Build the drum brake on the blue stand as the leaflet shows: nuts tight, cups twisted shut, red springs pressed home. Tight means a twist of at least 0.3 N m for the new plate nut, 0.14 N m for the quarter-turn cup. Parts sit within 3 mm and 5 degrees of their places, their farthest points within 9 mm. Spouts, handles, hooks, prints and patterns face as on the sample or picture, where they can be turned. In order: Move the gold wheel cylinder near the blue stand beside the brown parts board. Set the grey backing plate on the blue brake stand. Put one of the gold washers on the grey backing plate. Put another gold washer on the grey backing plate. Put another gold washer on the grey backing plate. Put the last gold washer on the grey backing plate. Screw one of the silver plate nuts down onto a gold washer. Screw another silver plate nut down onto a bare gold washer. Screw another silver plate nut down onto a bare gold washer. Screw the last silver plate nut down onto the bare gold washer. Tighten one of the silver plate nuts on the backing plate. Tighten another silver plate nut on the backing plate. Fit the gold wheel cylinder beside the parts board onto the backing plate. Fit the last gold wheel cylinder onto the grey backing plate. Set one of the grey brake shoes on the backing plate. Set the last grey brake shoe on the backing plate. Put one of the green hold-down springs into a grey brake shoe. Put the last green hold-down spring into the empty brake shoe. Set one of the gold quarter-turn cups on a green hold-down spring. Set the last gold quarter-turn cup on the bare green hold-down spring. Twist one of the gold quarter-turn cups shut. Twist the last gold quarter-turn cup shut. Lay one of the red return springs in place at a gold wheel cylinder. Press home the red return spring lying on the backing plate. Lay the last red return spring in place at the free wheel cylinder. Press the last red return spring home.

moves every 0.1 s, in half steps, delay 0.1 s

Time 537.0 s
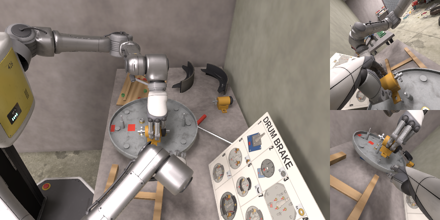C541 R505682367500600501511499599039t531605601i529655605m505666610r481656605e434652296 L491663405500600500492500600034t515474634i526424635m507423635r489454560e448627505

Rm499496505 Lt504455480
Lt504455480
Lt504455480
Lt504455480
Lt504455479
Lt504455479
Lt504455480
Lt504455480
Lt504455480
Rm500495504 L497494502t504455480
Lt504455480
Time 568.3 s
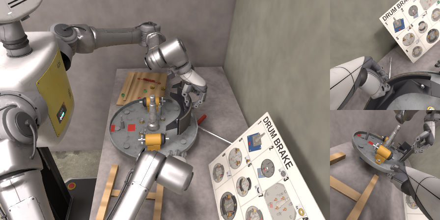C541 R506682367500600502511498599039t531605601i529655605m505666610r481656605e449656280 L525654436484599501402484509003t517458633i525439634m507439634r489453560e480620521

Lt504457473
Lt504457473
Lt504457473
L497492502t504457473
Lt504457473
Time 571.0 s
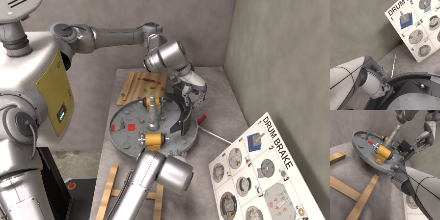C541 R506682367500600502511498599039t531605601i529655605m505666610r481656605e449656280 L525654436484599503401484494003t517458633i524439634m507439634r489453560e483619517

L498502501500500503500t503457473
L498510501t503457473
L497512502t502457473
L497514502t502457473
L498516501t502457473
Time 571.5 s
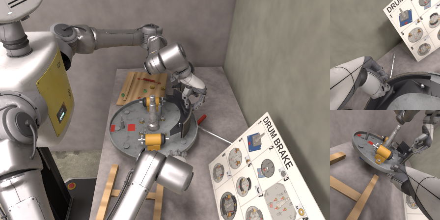C541 R506682367500600502511498599039t531605601i529655605m505666610r481656605e449656280 L525658436483598503402483494003t517458633i524439634m507439634r489453560e482622517

L500518500t502457473
L498518501t502457473
L497516500t502457473
L496512501t502457473
L496506501t502457473
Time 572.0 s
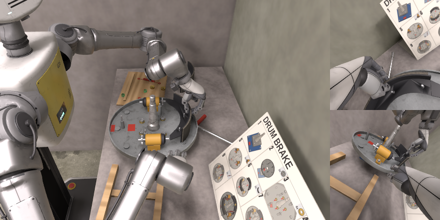C541 R506682367500600502511498599039t531605601i529655605m505666610r481656605e449656280 L525664436483599503402483494003t517458633i524439634m507439634r489453560e481625517

Lt502457473
Rm501499501 Lt502457473i497520490
Lt502457473
Lt502457473i497521490m499518490
L498502501500498500500t500476490i500511496m499509496
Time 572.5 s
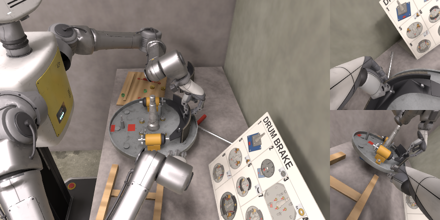C541 R506682367500600501511499599039t531605601i529655605m505666610r481656605e449656280 L525664436483599503402483494003t517458633i525440634m506440634r489453560e481626517

L498500501t500499500i499500500m501500500
Rm500499501 L498498501t500500499i496499500m501499500
Li499499500m501499500e501494502
L499490506t500499500
L500472510500502500500t500499500
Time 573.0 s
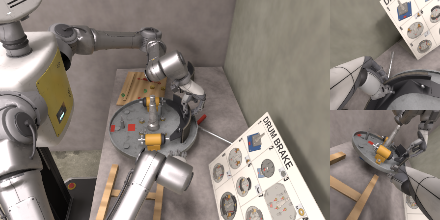C541 R506682367500600502511498599039t531605601i529655605m505666610r481656605e449656280 L525664436483598503402483494007t517461633i524437635m507438634r489453560e481625518

L512466533500504500500t500502500i499496500m500496500
Rm500499502 L525474568500506500500t499506499i500493500m500494500r500502504
L537486602500510500500t499506500i501494501m500495501r500501506
Rm500498502 L543494620497512500500t499504501i502497501m500497501r500501506
Rm500499500 L546496628497512500500r500501506
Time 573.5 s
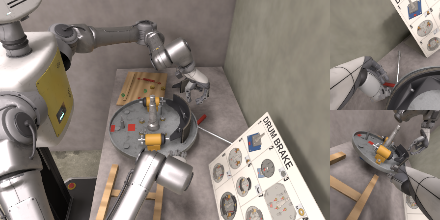C541 R506682367500600502511498599039t531605601i529655605m505666610r481656605e449656280 L532659455483598504401483500020t515468634i525431635m507432635r489455566e473620531

Rm500499500 L541498628497512500500i501501500e439478566
Rm500499501 L537500629499512498500t500499500r500501503e439476562
L531504631499512498500r500501502
Rm500499502 L520512634500512500500
Rm500498503 L513514634498512501500
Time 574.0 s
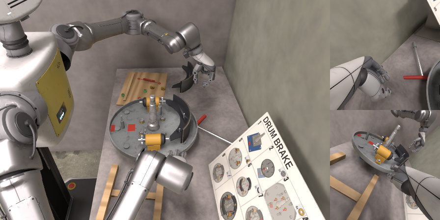C541 R506682367500600501511499599039t531605601i529655605m505666610r481656605e449656280 L541660488483598504402483512020t516468634i526432635m507432635r489457571e456614546

Rm500499502 L505520632497512500500
L498524630499512498500
Rm500499501 L491528630500512500500
Rm499500500 L487528628500510500500e452486525
L486528624500510500500
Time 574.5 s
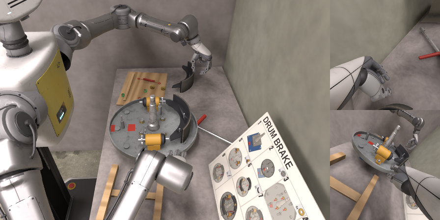C541 R506682367500600502511498599039t531605601i529655605m504666610r481656605e449656280 L541668526483598504404483523020t516468634i526432635m507432635r489457571e442611555

L487528611500510500500
Rm500500499 L490528584500508500500
Rm501500500 L492530547
Rm501499500 L496524518
Rm500498502
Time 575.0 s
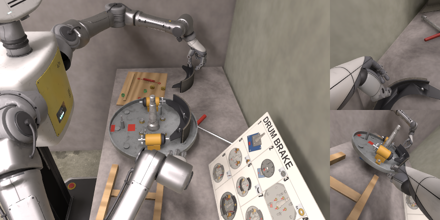C541 R506682367500600501511499599039t531605601i529655605m505666609r481656605e449656280 L539675541483598505406483528020t516468634i526432635m507432635r489457571e437612557

Rm500498501
L498498497
Rm500498502
Rm500500501
hold
Rm500499502
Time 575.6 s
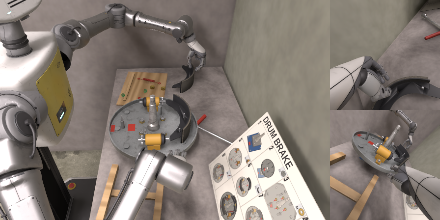C541 R506682367500600501511499599039t531605601i529655605m505666610r481656605e449656280 L539675541483598505405482528020t516468634i526432635m507432635r489457571e437612557

hold
L499496496
hold
hold
hold
L499512496500502500500
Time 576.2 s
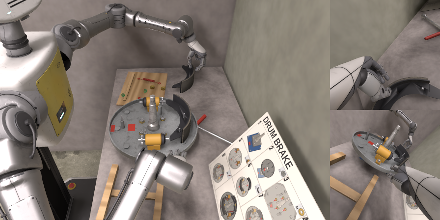C541 R506682367500600501511499599039t531605601i529655605m505666610r481656605e449656280 L539675540483598505405482528020t516468634i526432635m507432635r489457571e437612557

L499526496
Rm500499501 L499534496
L499532498
L497530500
L497524500
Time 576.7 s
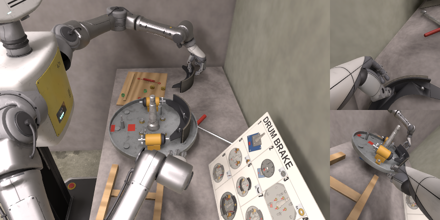C541 R506682367500600501511499599039t531605601i529655605m505666610r481656605e449656280 L539683540483598505406482528020t516468634i526432635m507432635r489457571e438616557

L499514498499502498500
L499504498
hold
Lt500499500i500502500m500501500
Lt501495500i500505500m500504500
Li500505500
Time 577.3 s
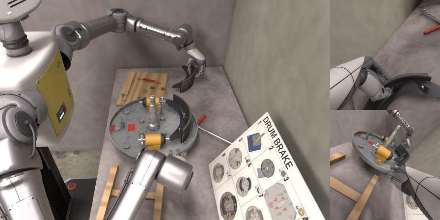C541 R506682367500600501511499599039t531605601i529655605m505666610r481656605e449656280 L539685540484599505406483529018t516467634i526433635m507432635r489457571e438618556

Lt501496500i500505500m500504500
Rm499498501 Lt501496500i500505500m500504500
Lt501496500i500505500m500504500
Lt500501500i500502500m500505500
Rm500497503 Li499500499m500505500
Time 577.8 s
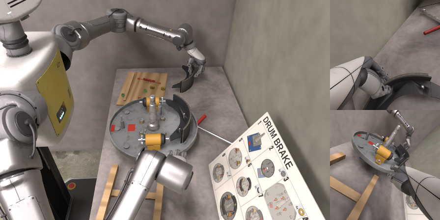C541 R506682367500600501511499599039t531605601i529655605m504665610r481656605e449656280 L539685540484599505406483529007t516462635i526439636m507439635r489457571e438617556

Rm500498502 Lt501490497i498506498m500503498
Lt504470488i497515494m499511493r500499497
Rm500498502 Lt506455476i495523490m498518488r500500497
Lt507452471i494525487m498521487r500500497
Lt507453471r500500497
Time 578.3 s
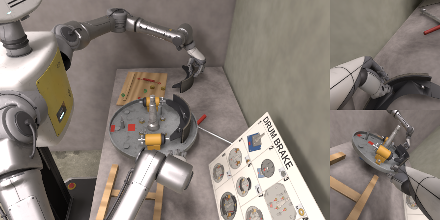C541 R506682367500600501511499599039t531605601i529655605m504664610r481656605e449656280 L539685540484599505406483529003t517460634i527441635m508441634r489456569e438618556

Rm500499502 Lt507453471r500500497
Lt507453471i493524488m497521487r500500497
Rm500498503 Lt507453471r500499497
Rm500499502 Lt507453472r500499497
L499494498t507453472r500499497
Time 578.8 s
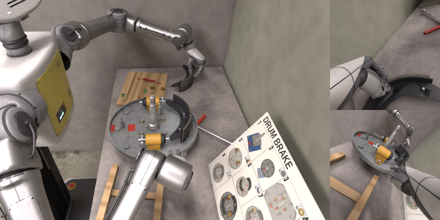C541 R506682367500600501511499599039t531605601i529655605m504665611r481656605e449656280 L539685540484599505406483529002t517460634i526441635m507441634r489456564e437618557

Rm500500501 L498480494t507453471
L496462488500506500500t507453471r500499498
Rm500500499 L487446472500520500500t507453471
Rm500499500 L477438455503532500500t507453471r500498499
L471444440503542500500t507453471
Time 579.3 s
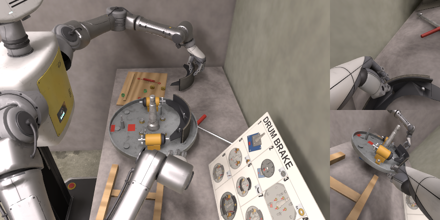C541 R506682367500600501511499599039t531605601i529655605m505665611r481656605e449656280 L537678535485599507410483541003t517460634i526441636m507441635r489454560e436614558

L469456434501546502500t507453471
L468468432500550503500t507453471e512488496
L468474432501550502500t507453471e514490495
Rm501501498 L466478433501548502500t507453471e515496494
L470486438501544502500t507453471e517502493
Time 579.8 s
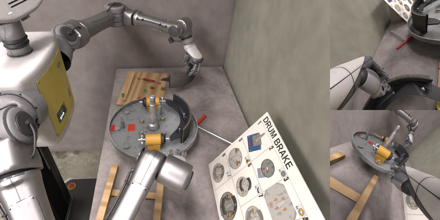C541 R506682367500600502511498599039t531605601i529655605m505665612r481656605e449656280 L530672521488599513432483571003t517460634i526441636m507441635r489453560e437610558

Rm500501497 L478500456501530502500t507453471e517508493
Rm500501497 L490510475500516500500t507453471e511510495
Rm500501497 L494508492t507453471
Rm500501496 Lt507453471
Rm500502495 L498492497501500502500t507453471
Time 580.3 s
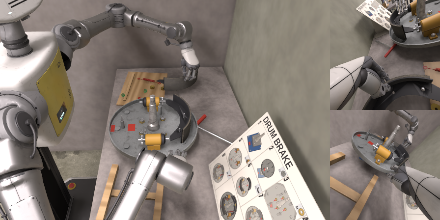C541 R506682367500600502511498599039t531605601i529655605m505666611r481656605e449656280 L527674513491599514446483583003t517460634i526441636m507441635r489453560e437612557

Rm500503494 Lt507453471
Rm500501499 Lt507453471
Rm500498504 Lt507453471
R499498498 Lt507453471 B499500500
R502498499 Lt507453471 B498500500
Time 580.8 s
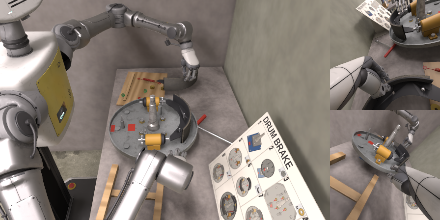C541 R506682367500600501511499599040t531605601i529655605m505666609r481656605e449656280 L527674513490599514446483583003t517460634i526441636m507441635r489453560e438612557

R506498498 L496492498503500500500t507453471 B496500500
R509500499 Lt507453471 B494500500
R512500499 Lt507453471 B493500500
R514498499 Lt507453471m498522486 B492500500
R519498499m500499502 Lt507453471 B490500500
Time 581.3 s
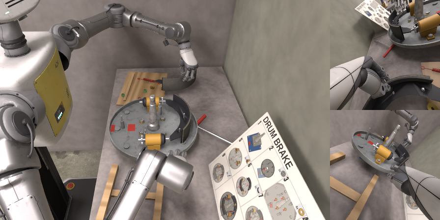C541 R506682367500600501511499599039t531605601i529655605m505666609r481656605e448656281 L524674513490598515446483583003t517460634i526441636m507441635r489453560e435612557

R522500499 Lt507453472 B488500500
R522498499 Lt507453472 B487500500
R524498500m499497502 Lt507453472 B486500500
R527500500m499497503 Lt507453472 B485500500
R530500500m500498501 L499492498t506453472 B485499501
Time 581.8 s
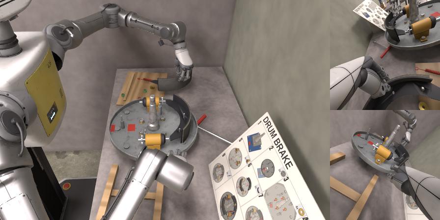C541 R506682367500600501511499599039t531605601i529655605m505666610r481656605e445655283 L518674513490598515446483583003t517460634i526441636m506441634r489453560e428612556

R530500500m500499501 Lt506453472m499521487 B484499501
R532498499 Lt506453472 B483500500
R533498498m499498502 Lt506454472 B482500500
R533498501m499498502 Lt506454472 B483500500
R533498501m499498502 Lt506454472 B483500500
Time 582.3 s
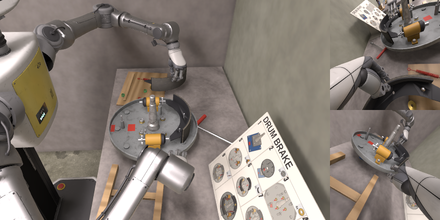C541 R506682368500600501511499599039t531605601i529655605m505665610r481656605e443654286 L508674512490598515446483582003t517460634i526441636m507441635r489453560e419612556

R533500501 Lt506453472 B483500500
R532500499 Lt506453472 B482500500
R532498499m499499502 Lt506453472 B483500500
R530498500 Lt506454472 B484500500
R530498500m500498503 Lt506454472 B484499501
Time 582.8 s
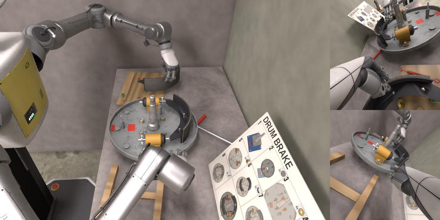C541 R506682368500600501511499599039t531605601i529655605m504666610r481656605e440653290 L499674512490598515446483583003t517460634i526441636m507441635r489453560e411612555

R529500499 Lt506454472 B485499500
R523500498 Lt506453472 B486500500
R522500499m500499502 Lt506453472 B488500500
R520498500 Lt506454472 B489500500
R517498500m500499500 Lt506454472 B490500500
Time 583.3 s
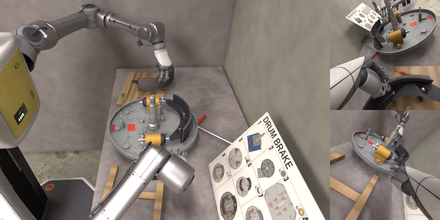C541 R507682368500600501511499599039t531605601i529655605m505666610r481656605e437652293 L493674511490598515446483582003t517460634i526441636m507441635r489453560e404612555

R516500498m500498502 Lt506454472 B491500500
R512498499m500499500 Lt506454472 B492500500
R509498499m500498502 Lt506454472 B494500500
R506500498 Lt506454472 B496500500
Lt506454472
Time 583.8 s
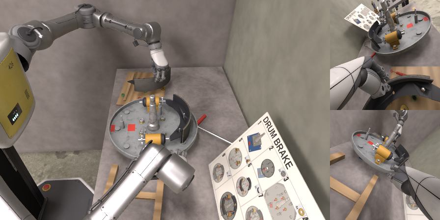C541 R506682368500600501511499599039t531605601i529655605m505666610r481656605e436651295 L489674511490598515446483582003t517460634i526441636m507441635r489453560e400612554

Lt506454472
Lt506454472
Rm499498503 Lt506454472
Lt506454472
Lt506454472
Rm499498502 Lt506454472
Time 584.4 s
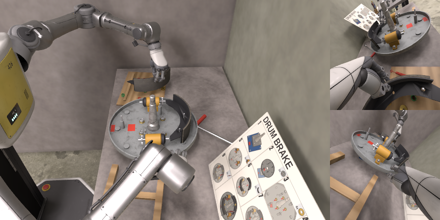C541 R506682368500600501511499599039t531605601i529655605m505666610r481656605e435651295 L489674511490598514446483582003t517460634i526441636m507441635r489453560e400612554

Rm500499501 Lt506454472
Lt506454472
Rm499498502 Lt506454472
Rm499498502 Lt506454472
R498498497500500500500 L498490497t506454472
R495498496 L495476496t506454472
R492500496 L493458493503504500500t506454472
R491500494497502500500 L476442480503516500500t506454472
R491500494 L455440466501530502500t506454472
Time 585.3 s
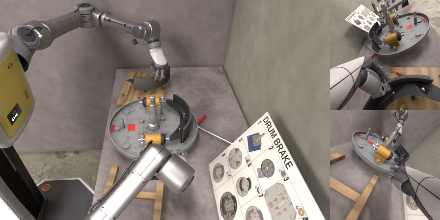C541 R506682367500600502511498599039t531605601i529655605m504666610r481656605e435651294 L488670511491598515448482584003t517460634i526441636m507441635r489453560e399609555

R492500496497500500500 L437444457501542502500t506454472
Rm501497503 L429452450500550500500t506454472
L425458448501552502500t506454472
Rm502497504 L424462446501552502500t506454472
Rm502497504 L426462445501552502500t506454472
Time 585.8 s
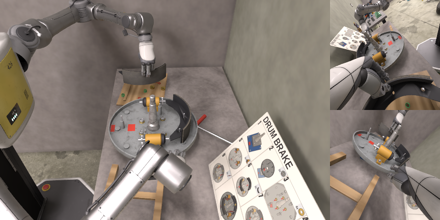C541 R505683367500600500511500599040t531605601i529655605m504666609r481656605e435651294 L470658498498598518489482598003t517460634i526441636m507441635r489453560e395603556

L427462444501554502500t506454472
Rm502496504 L432464441501554502500t506454472
L440466437501554502500t506454472
Re502500503 L449468433501552502500t506454472e544502483
Rm501497504e502500503 L457470430501552502500t506454472e555506477
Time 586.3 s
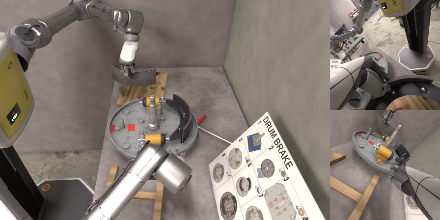C541 R505682367500600501511499599039t531605601i529655605m505666609r481656605e435651294 L456651485506598517530482594003t517460634i526441636m507441635r489453560e400602555

Re502500503 L464472427501552502500t506454472e568512468
Re502500503 L469472424501554502500t506454472e578516461
Re502500503 L477476420501554502500t506454472e585518450
Rm500496504e502500503 L484478417501552502500t506454472e591518441
L492480414500552500500t505454472e595512431
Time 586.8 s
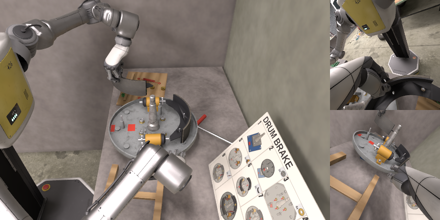C541 R505682367500600501511499599040t531605601i529655605m505666610r481656605e435651294 L449646466512598513569482570003t517460634i526441636m507441635r489453560e419605544

Re505498504 L495480412502552499500t505454472e593514420
Rm500496505e504498502 L500482411502552499500t505454472m498522486e590512413
L501482413499552498500t505454472e585508406
Re505496504 L504488413499550498500t505454472e575502406
Rm499496504 L500500416500550497500t505454472e566482407
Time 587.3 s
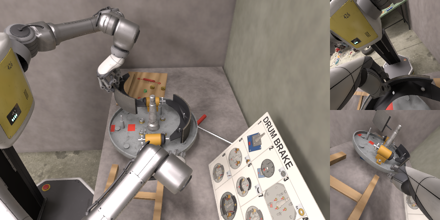C541 R505683367500600501511499599040t531605601i529655605m505666610r481656605e435651294 L450642444516598506593482532003t517460634i526441636m506441634r489453560e441608522

L499522431500540497500t505454472m499521487e548492426
L499542451499528498500t505454472e528506450
Rm500495505e505504506 L498548477499514498500t505454472e512504479
L498542494499506498500t505454472e502504496
L497522502t505454472e498506504
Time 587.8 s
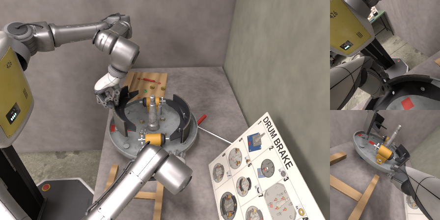C541 R505683367500600501511499599040t531605601i529655605m505666609r481656605e434651294 L450653430518598502598482505003t517460634i526441636m506441634r489453560e449607510

Rm499495506 L497504502t505454472e498504504
R497500500m499495506 Lt505454472e500498503
Rm499495506 Lt505454472
Lt505454472
Lt505454472
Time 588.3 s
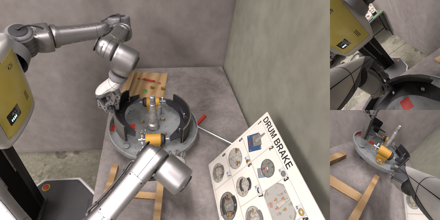C541 R505682367500600501511499599039t531605601i529655605m505666610r481656605e435651294 L450655430518598502598482505003t517460634i526441636m506441634r489453560e448608510

Lt505454472
Lt505454472
Lt505454472
Lt505454472
Lt505454472
L497494502t505454472
Lt504454472
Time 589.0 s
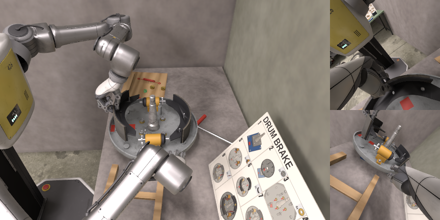C541 R505682367500600501511499599039t531605601i529655605m505666610r481656605e435651294 L450655431518598502598482505003t517460634i526441636m506441634r489453560e448608511

Lt504454472
Rm499495505 L498492501t504454472
Lt504454472
L497496500499498496500t504454472
L494502499500496493500t504454472
L494508499503494493500t504454472
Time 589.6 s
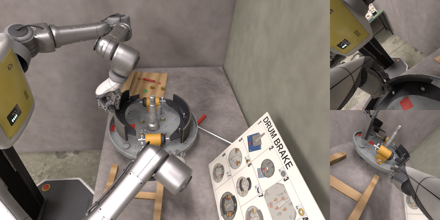C541 R505682367500600501511499599039t531605601i529655605m505666610r481656605e435651294 L450655431519598502598481506003t517460634i526441636m506441634r489453560e448608511

L496510501t504454472
L497512500500498497500t504454472
L497516500t504454472
L494520499t504454472
L496518501t504454472
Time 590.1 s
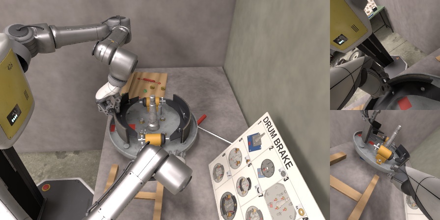C541 R505682367500600501511499599039t531605601i529655605m505665610r481656605e435651294 L450660431520598503597479509003t517460634i526441636m506441634r489453560e448612511

L497514500t504454472
L500512500t504454472
L498508501t504454472
Lt504454472
Lt504454472
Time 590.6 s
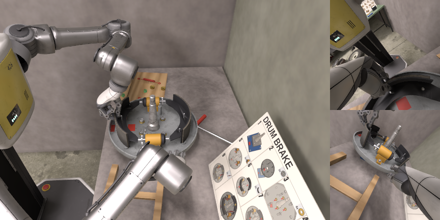C541 R505682367500600501511499599039t531605601i529655605m505665610r481656605e435651294 L450664431521598503597479509003t517460634i526442636m506441634r489453560e448614511

Lt504454472
Rm500495505 Lt504454472
L498502501500500500500t501470486i496515493m500513493
L497502500t500495498i499503499m500502499
Rm500495506 L496500501t500501500i500499500m499500500
Lm499499500
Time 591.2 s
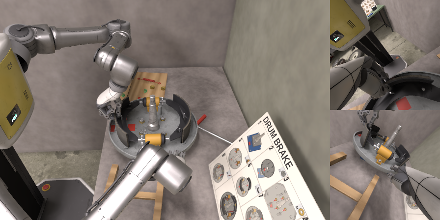C541 R505682367500600501511499599039t531605601i529655605m505666610r481656605e435651294 L450664431520598503597479509006t516463634i526441636m506440634r489453560e448614511

L498490501t500499500i500499500m500499500
L498472501t500500499i500499500m500498500
L499452508500496500500t500502499i500496500m500496500
L498440524500486503500t499506499i500491499m500492500r500502504
Rm499495505 L499446550501474504500t499507500i500491499m500491500r500501505
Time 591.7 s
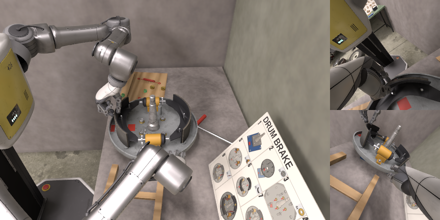C541 R505682367500600501511499599039t531605601i529655605m505666610r481656605e435651294 L450656433520598504597480513014t516465633i526436635m506435634r489454561e447609514

L500468584500456507500t499504501i500494500m501494501r500501506
L501494610500442510500m501498501r500501506e417480610
L502514625500434510500
L506522627501432509500t500499500r500502504
L512528625501432512500
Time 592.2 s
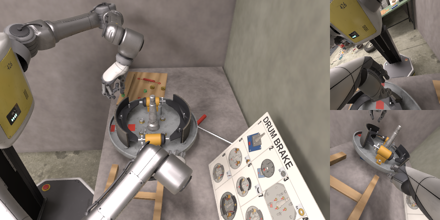C541 R505682367500600501511499599039t531605601i529655605m505665610r481656605e435651294 L450655460509599511580486558024t515469634i526430635m507430635r489456570e425604540

Rm500496505 L521532621500432510500
L530538619499432508500
Rm500496505 L539542618497432510500
L548546614496434508500e440496529
Rm500497504 L556552610496434508500
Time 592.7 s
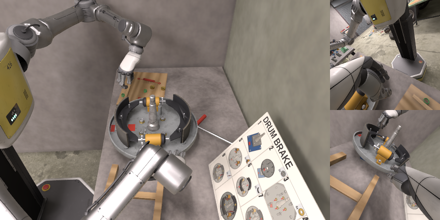C541 R505682367500600501511499599039t531605601i529655605m505665611r481656605e434651294 L458665491492599508533495594023t515469634i526430635m507430635r489457571e401602554

Rm500496504 L560552607495436506500
Rm500495506 L560554600495438506500
L556550590496444505500
Rm499495505 L546546573497454502500
Rm499497503 L528540542500472500500
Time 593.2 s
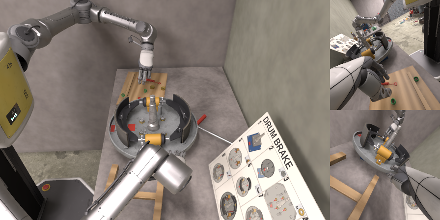C541 R505682367501600501511499599039t531605601i529655605m505665612r481656605e434651294 L472679516484599497482500598023t515469634i526430635m507430635r489457571e396607556

Rm499498502 L511530515500488500500
Rm499499500 L503516498
hold
Rm500499499 L499498496
Rm500499499
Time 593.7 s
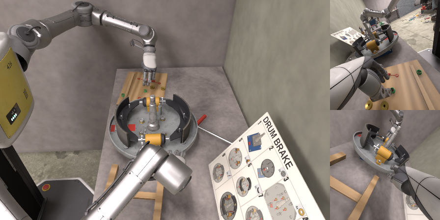C541 R505682367501600502511498599038t531605601i529655605m505664612r481656605e434651294 L474683518484599496477500597023t515469634i526430635m507430635r489457571e397609556

hold
Rm499498499
hold
hold
Rm500502497 L499496496
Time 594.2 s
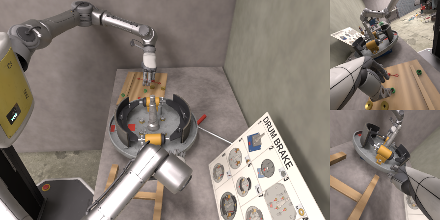C541 R505683367500600500511500599039t531605601i529655605m504665608r481656605e435651294 L474683518484599496477500597023t515469634i526430635m507430635r489457571e396609556

Rm500498503
Rm500502498
Rm500498504
hold
Rm500501500
